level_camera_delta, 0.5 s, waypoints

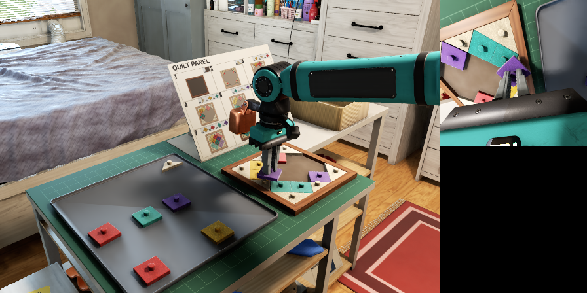R 122 486 838, -1 100 -1, -79 -1 -61, 13. Camera 1411, 0 45 89, 100 1 0

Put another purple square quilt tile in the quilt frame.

R623511584500468499497
